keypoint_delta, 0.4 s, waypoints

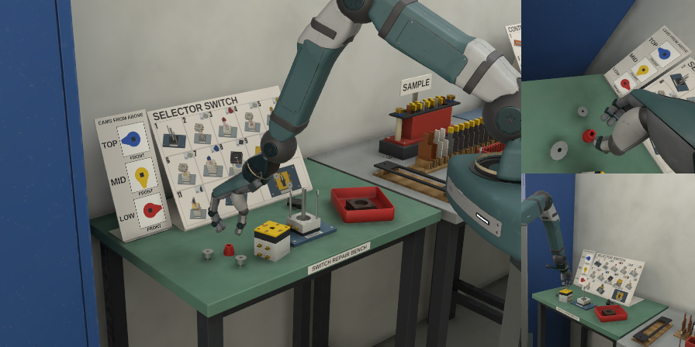R -66 691 1481, 0 100 0, -87 0 49, 30, tips 15 24 125, 24 69 126, 6 70 125. Base. Camera 757, 0 36 93, 100 0 0

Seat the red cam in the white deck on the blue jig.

R500541498503501499495501503t500500500i500500500m500500500 B500500500
